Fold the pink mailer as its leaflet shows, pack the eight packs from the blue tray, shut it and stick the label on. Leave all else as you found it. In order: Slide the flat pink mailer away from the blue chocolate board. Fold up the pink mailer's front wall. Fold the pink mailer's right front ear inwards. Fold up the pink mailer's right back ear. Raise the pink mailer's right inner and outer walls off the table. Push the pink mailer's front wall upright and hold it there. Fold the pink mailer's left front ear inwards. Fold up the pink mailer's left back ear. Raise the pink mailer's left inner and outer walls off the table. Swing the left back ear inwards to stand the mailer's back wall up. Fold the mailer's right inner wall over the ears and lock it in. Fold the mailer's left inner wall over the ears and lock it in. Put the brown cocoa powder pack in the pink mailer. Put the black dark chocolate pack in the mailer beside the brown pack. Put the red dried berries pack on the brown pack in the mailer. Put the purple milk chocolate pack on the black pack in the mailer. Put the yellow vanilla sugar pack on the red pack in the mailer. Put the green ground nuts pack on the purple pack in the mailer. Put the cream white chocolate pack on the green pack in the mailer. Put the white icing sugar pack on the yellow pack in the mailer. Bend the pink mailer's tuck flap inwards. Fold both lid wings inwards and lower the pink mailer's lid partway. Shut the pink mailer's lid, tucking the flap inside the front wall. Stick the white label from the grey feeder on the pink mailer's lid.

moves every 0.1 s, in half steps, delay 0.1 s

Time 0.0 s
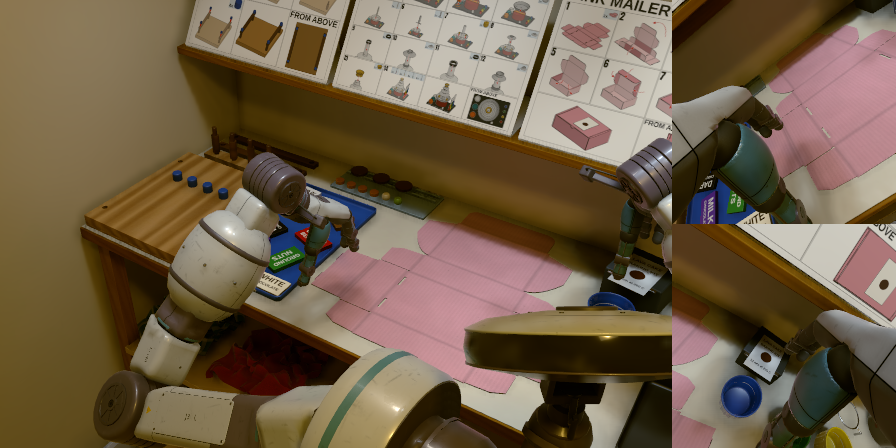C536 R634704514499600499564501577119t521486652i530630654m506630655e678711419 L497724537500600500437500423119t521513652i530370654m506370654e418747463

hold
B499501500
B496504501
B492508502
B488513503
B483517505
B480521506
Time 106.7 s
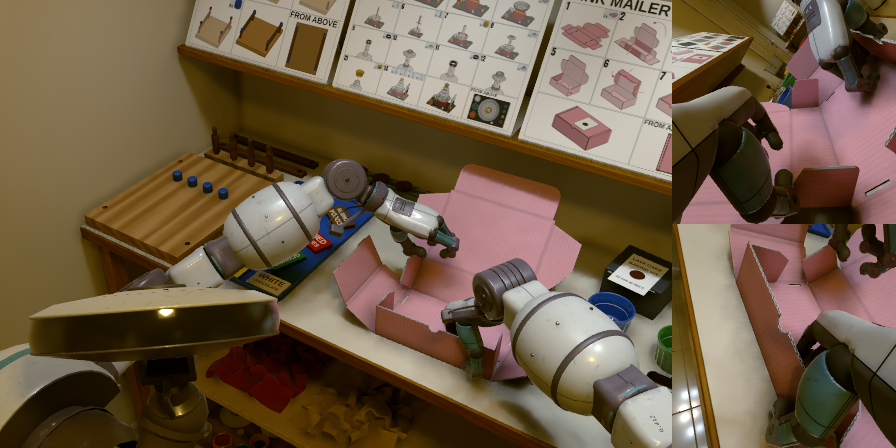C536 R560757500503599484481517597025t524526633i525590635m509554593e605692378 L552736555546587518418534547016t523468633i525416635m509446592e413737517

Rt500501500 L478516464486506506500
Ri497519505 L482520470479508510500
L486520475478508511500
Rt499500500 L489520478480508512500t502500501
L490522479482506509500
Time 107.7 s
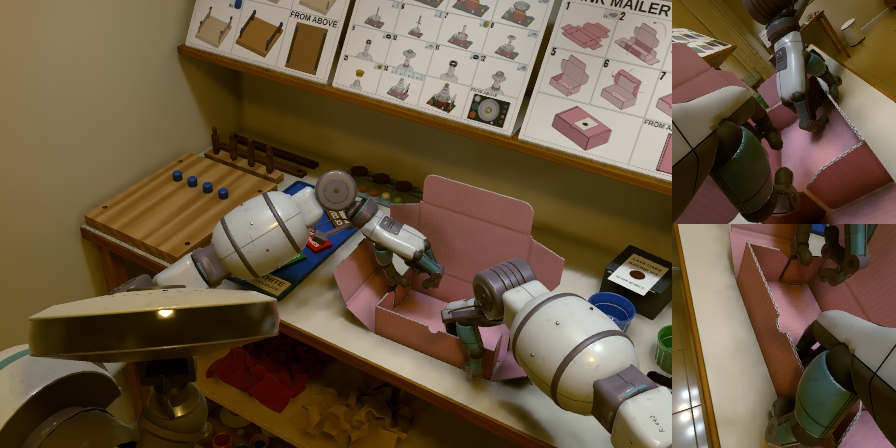C536 R560757500503599483481517597026t524526633i525590635m509554593e605692378 L542741536536593495418533547015t524466633i525416635m509446592e407740516

L507530490
L513528497t501504501
L513528500
Lt503504502
Rt499500499 L506528505
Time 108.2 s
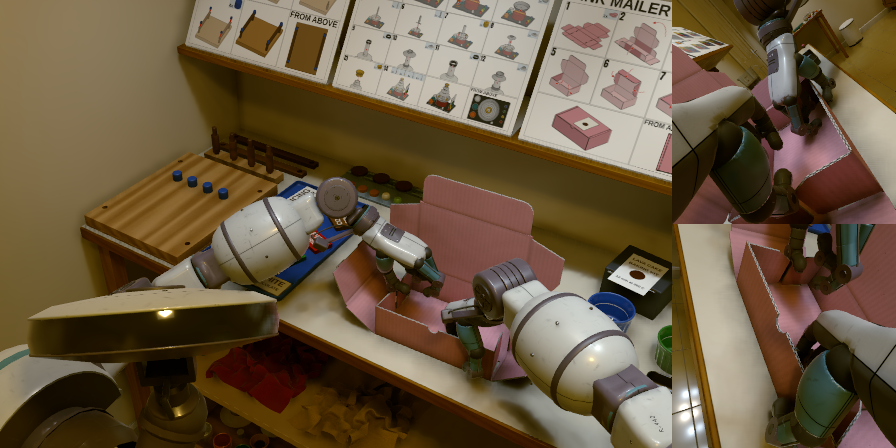C536 R560757500503599483481517597026t524526633i525591635m509554593e605692378 L542742533534594495418532547016t523467632i525416635m509446592e407741516

hold
R501532503492502498500 Lt504504502
R496528503492516498500t499500500
R494524504491528500500
R491522504491534500500t500500501 Lt505504503
R490520506492536498500e495488518
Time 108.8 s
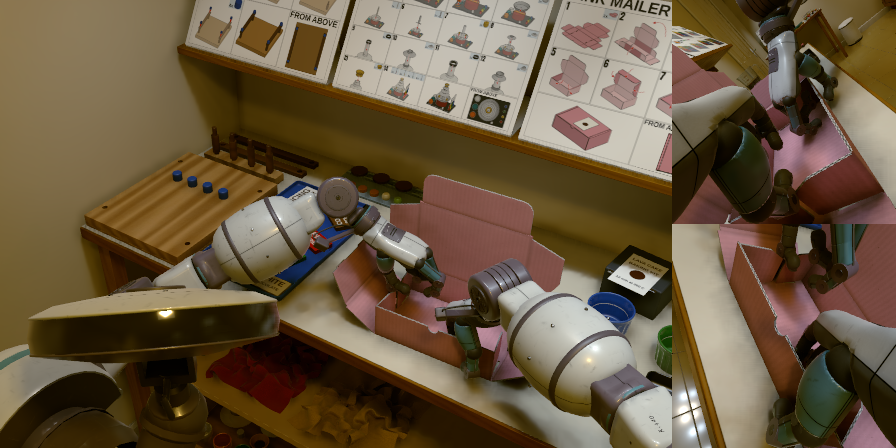C536 R560757500501598483492517598026t523526633i524591636m509554593e605692378 L542742533534594496418532547016t523468633i525416635m509446592e407741516

R490518506492536498500t501500500e494488520
R490516506494532499500e494492520
R494518504494520499500i498515504
Ri498513503
Ri499511502
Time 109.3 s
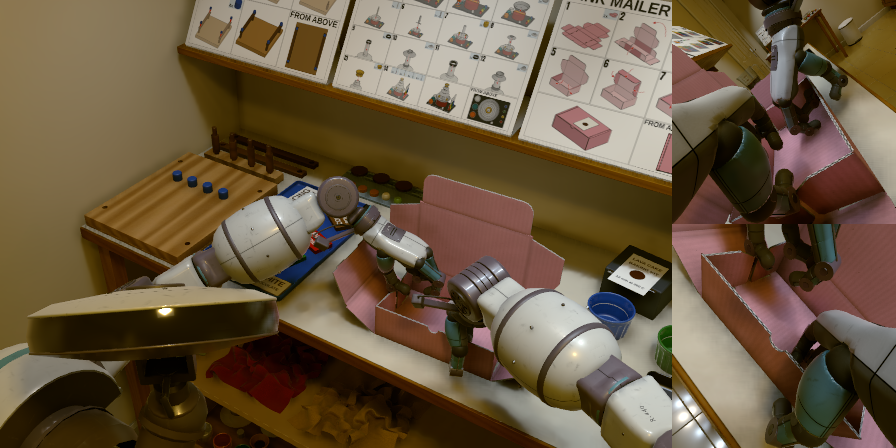C536 R557756500496598482519518596028t524526633i524595637m509554593e604689380 L542742533534594496418532547016t524467633i525416635m509446592e407740516

Ri499510502
R503516504i499509502
R503504504i499508502
R504486500i499507502
R499454493497498501500i500504501 Lt504505502
R495426488497494501500i501494499e502462487
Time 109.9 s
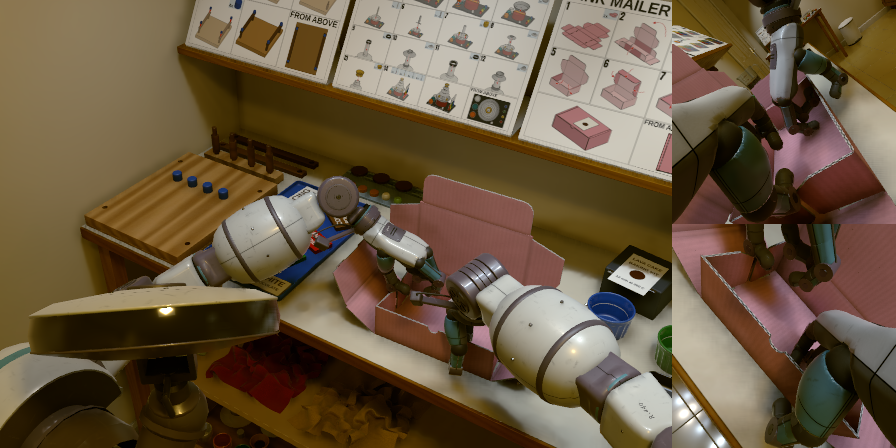C536 R557755500496598480520520596031t524526633i523601638m509554593e604688381 L542742533534594496418532547016t525467633i525416635m509446592e407740516

R498412490497482501500i501490497
R507416499500472500500i501491497
R518434505502466501500
R523452507504464505500
R526468511508464506500i500499500 Lt503506502
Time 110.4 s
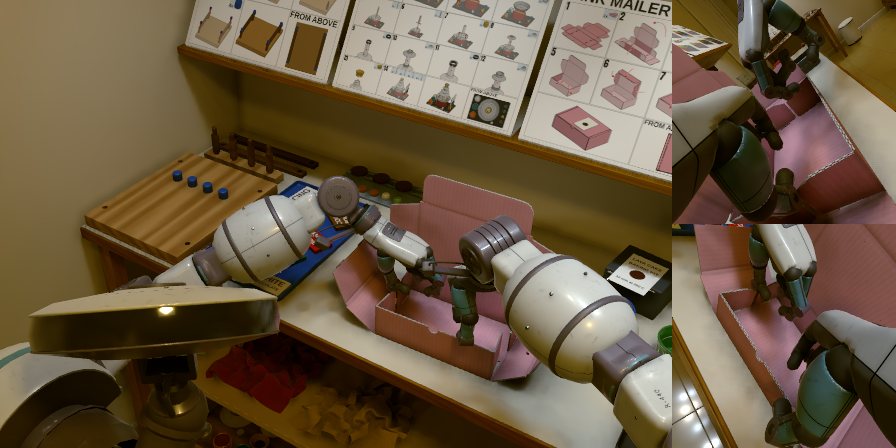C536 R558734497500598481501519598026t524526633i525591635m509554593e604681377 L543742533534594496418532547016t525467633i525416635m509446592e407740516

R530478511510466507500e505506482
R532482512510466507500 Lt502506502
R531480514510464507500
R529482513510464507500
R532484512510466507500 Lt502505502
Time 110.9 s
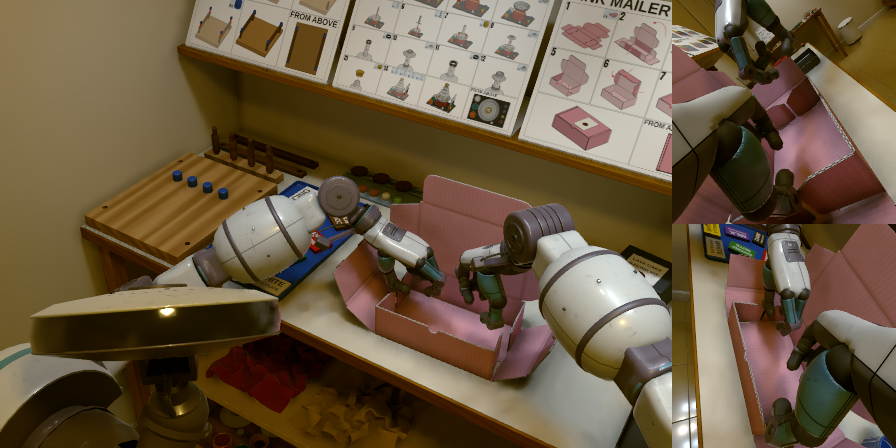C536 R565726500499599490468509594026t524526633i525590635m509554593e605683373 L543742533533594496418531547017t525468633i525416635m509446592e407740516

R532482512511466505500
R532482512511464505500 Lt502504502
R531482514510464507500
R531484514508464506500e494510524 Lt502504501
R531482514509464505500e493506526
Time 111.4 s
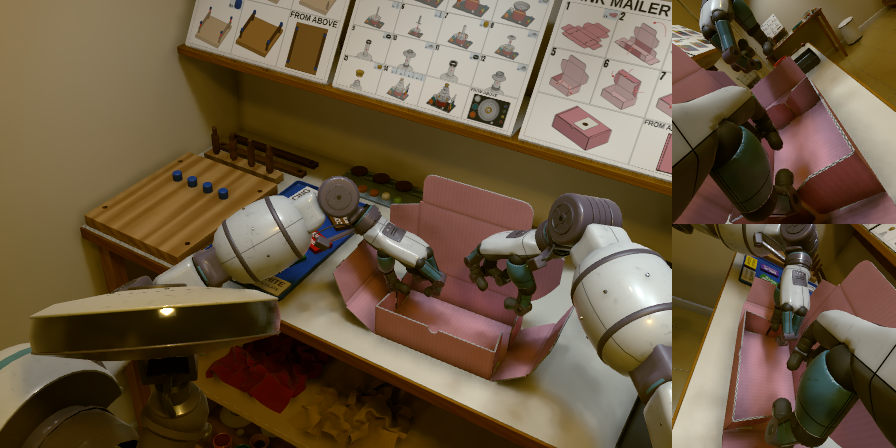C536 R573720503495600500438497578026t524526633i525590635m509554593e605689376 L543742533533594496418531547016t524468632i525416635m509446592e407740516

R531482514511466505500e493510532
R531482514510466507500e491508536 Lt502504501
R529484513508468506500 Lt502504501
R518492509504480502500
Lt502504501
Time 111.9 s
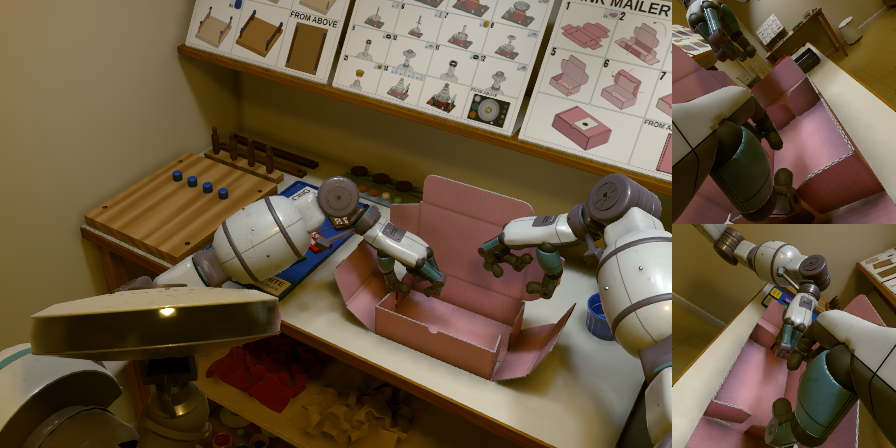C536 R580714506488599508417486554026t524526633i525590635m509554593e603691384 L543742533533594496418531547016t524468631i525416635m509446592e407740516

hold
hold
hold
Lt501504502
R504506506
Lt501505502
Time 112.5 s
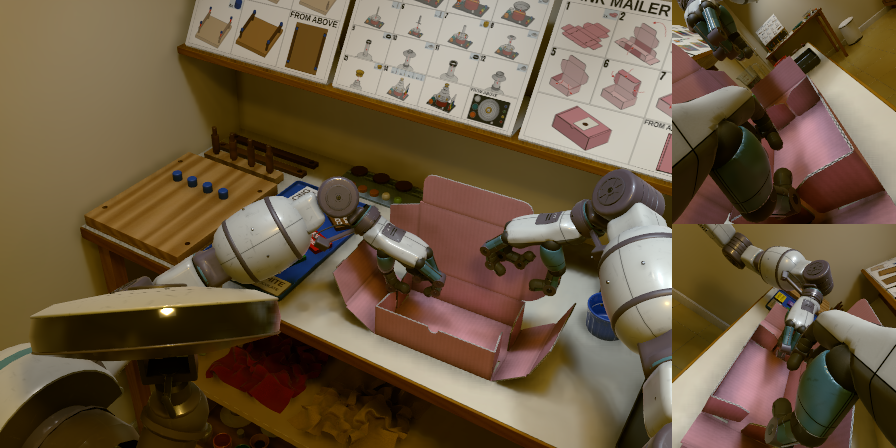C536 R581714506489599507415486551026t524526633i525590635m509554593e603691385 L542742533534594496418532547016t524468630i525416635m509446592e407740516

R504506506
hold
Lt502505502
Lt502505502
Rt500500501i500501501
Rt500496508i498507510 Lt502506503
Rt500483517i497521517
Rt499470518i498532515 Lt502506502
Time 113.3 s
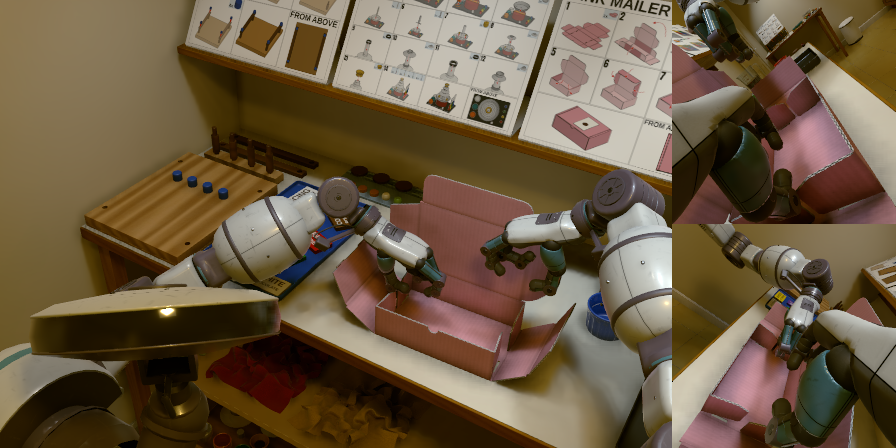C536 R581714506489599507415486551028t524525636i524593639m509554593e602691386 L543742533534594496418532547017t524469629i525416635m509446592e407740516

Rt500469510i499527506 Lt502506502
Rt498478502i500512501 Lt502507502
Ri500505499
Rt498496499
Lt502508502
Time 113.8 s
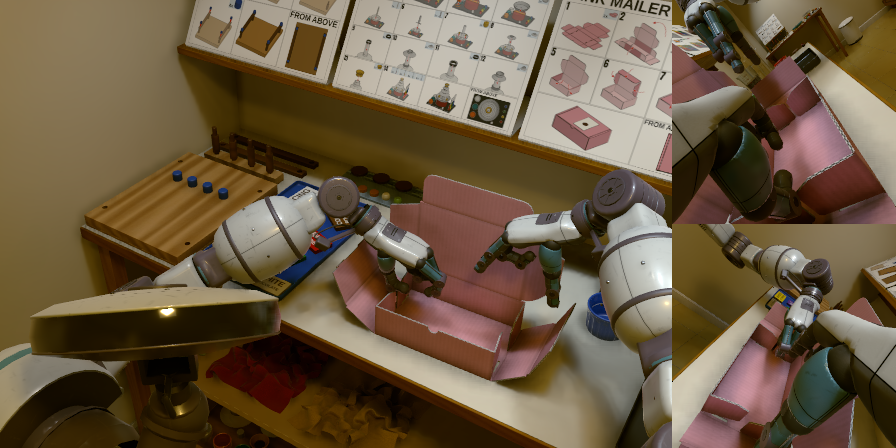C536 R581714506489599507415486551083t522488652i521627653m509554593e603691385 L543742533534594496418532547019t524470629i525416635m509446592e407740516

hold
Rt500505501i500493502 Lt502509503
R513506497499500502500t500509501i500489502 Lt503509502
R529508488501500503500t500511501i500487501 Lt503508502
R539508482503500504500t500511500i500489500 Lt504508502
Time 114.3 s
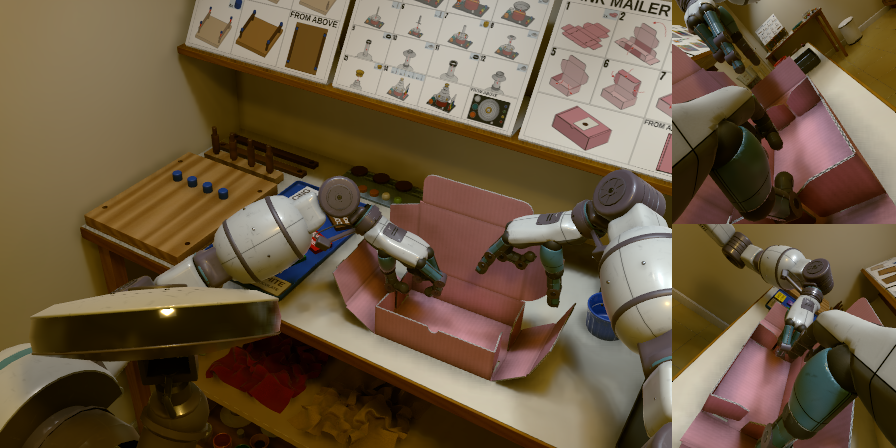C536 R581714506489599507415486551080t522489653i521625654m509554593e603691385 L543742533533594496418531547020t524472630i525416635m509446592e407740516

R540508480t500510500i500490500 Lt504507501
R537508481500500504500t500510500i500490500 Lt504508501
R536508482t500510500i500489500e505500482 Lt504507501
R536508482501502503500t500511500i500489500e506498483 Lt504507502
R539506482501502503500t500511500i500490500e505502478 Lt503509504
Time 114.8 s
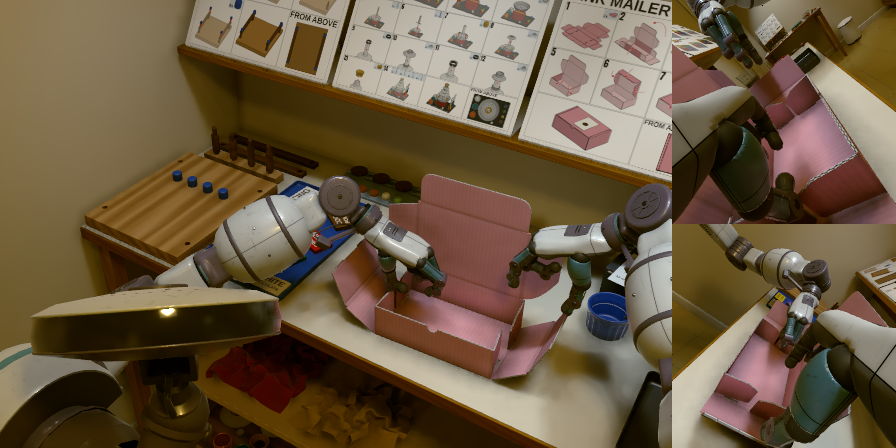C536 R591715500485598509416483551051t522508653i521604655m509554593e604693380 L543742533533594496418531547022t525473631i525416635m509446592e408740516

R537508481501500503500t500511500i501490500e505504487 Lt505507502
R536508482501500503500t500510500i501490500e504502484 Lt504506501
R538510483501500503500t499509500i500495500
R539510482501500503500t500509500i500495500
R536512482500500504500t500499500
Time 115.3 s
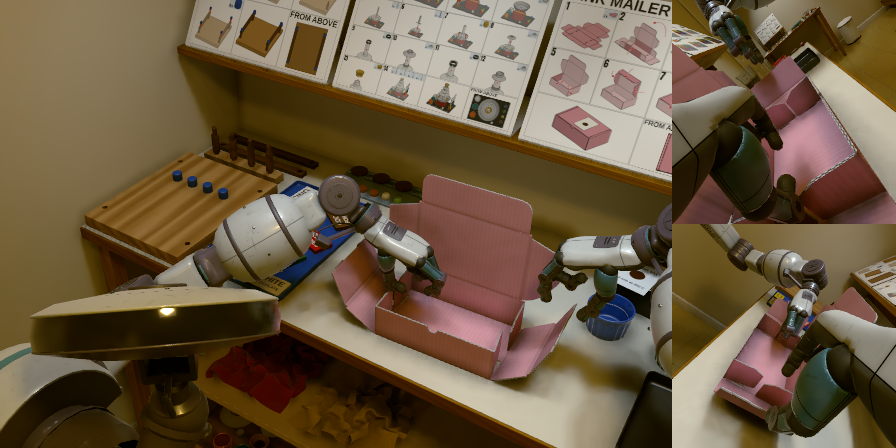C536 R601716494483598511417480552027t522524653i522589655m509554593e605694375 L543742533533594496418531547024t525475632i525416635m509446592e408740516

R533514483500500504500t501506498i502489498m500500497
R532520485501500503500t500501500i500499500m500500499
R530524486501500503500t500501500i500499500
R529530488503500504500t500507499i500494499m500500499
R526534489503500504500t500501500i500502500m500500501e502512487
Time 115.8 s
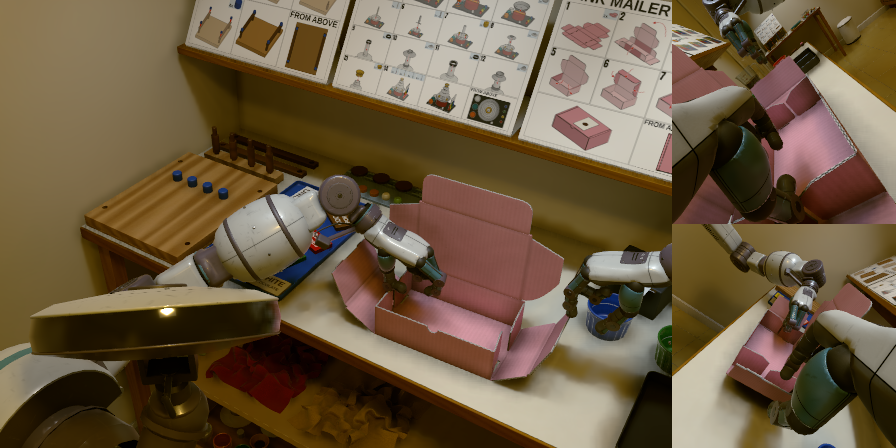C536 R609720488480597513417476551020t522529653i523584654m509554592e606697372 L543742533533594496418531548024t525475632i525416635m509446592e408740516

R526536489501500503500t500502500i500499500e502506487
R523538490500500504500t499498501i499505501
R515552497504500506500
R504570505504500509500
R493576510505500512500
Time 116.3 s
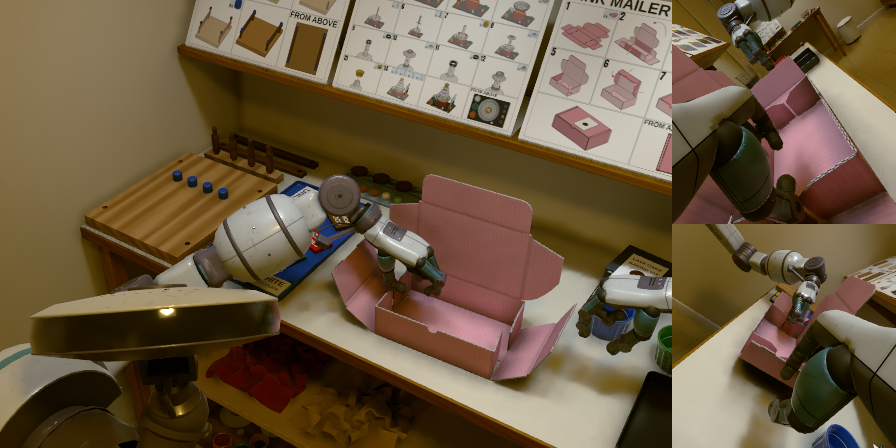C536 R615729485476596515419471550018t521531653i523584654m509554593e606701369 L543742533533594496418531548024t525475632i525416635m509446592e408740516

R484570514507500513500
R474550520511500514500e496534495
R464530526511500517500
R460514529511500519500
R458504530511500522500
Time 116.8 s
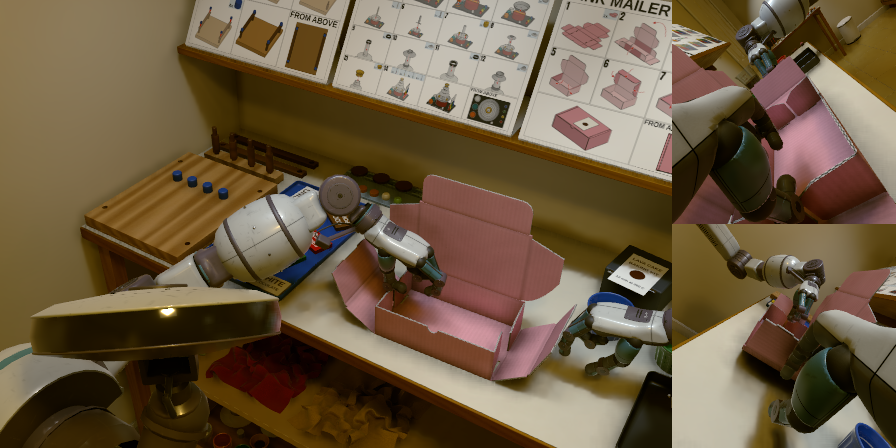C536 R608743489464590523423457547018t521531653i523585655m509554593e605712368 L543742533533594496417531548024t525475632i525416635m509446592e408740516

R460492529513500523500
R463486528513500523500
R477490519510500516500i500501500
R490498511
L504532502
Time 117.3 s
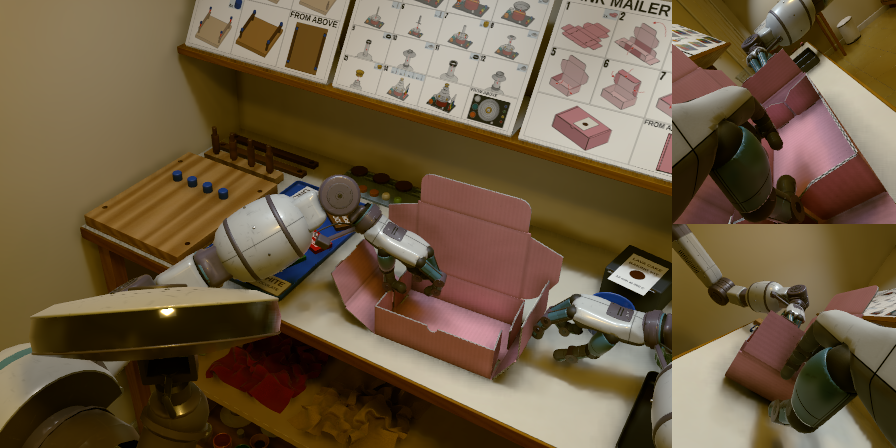C536 R598741495449580531432440542018t521531653i523584655m509554593e603719370 L543742533533594496417531547025t525476632i525416635m508446592e408740516

hold
hold
Ri499502501
R496500507
R481486515
R469476525
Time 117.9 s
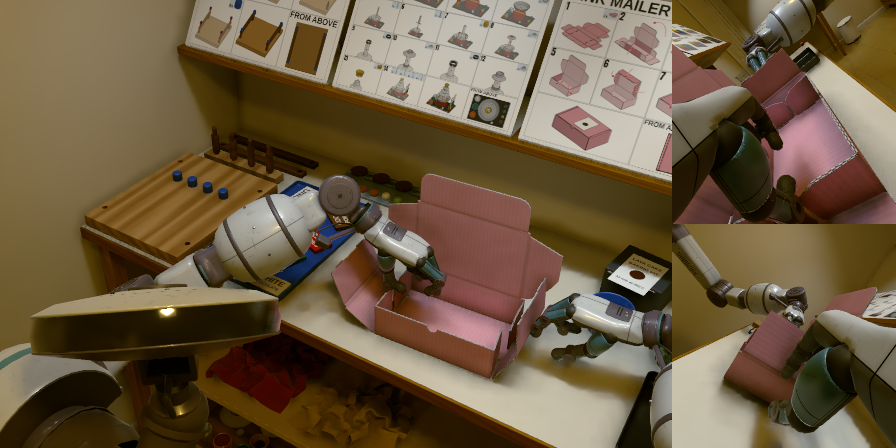C536 R597740496448579532433439542019t521531653i522585655m509554593e603720370 L543742533533594496417531547025t525476632i525416635m509446592e408740516

R466476527i500501500
R467482526
R468484524
R468490524
R467502526e498498508
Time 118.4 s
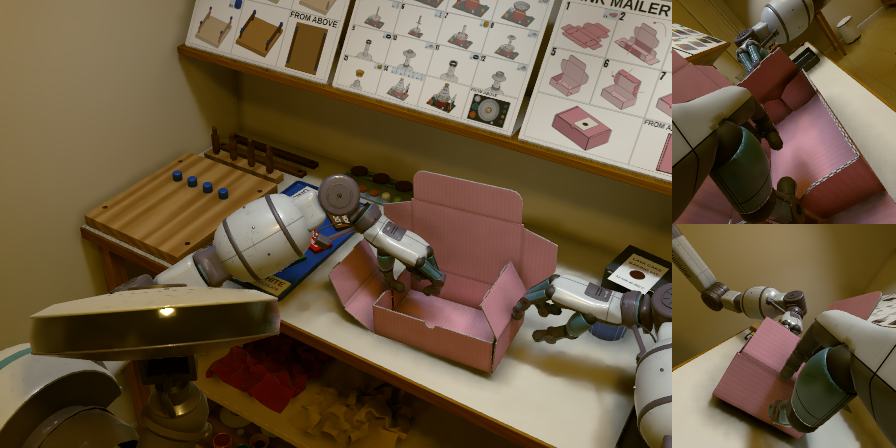C536 R588734502448579532433439542018t521531653i523583655m509554593e603719373 L542742533533594496417530547027t525478632i525416635m509446592e407740516

R467518526498500495500i499507501
R468530524490500484500i498513502
R473532522483500476500i497516502
R480524517480500469500i498514502
R487522511479500467500i498510502
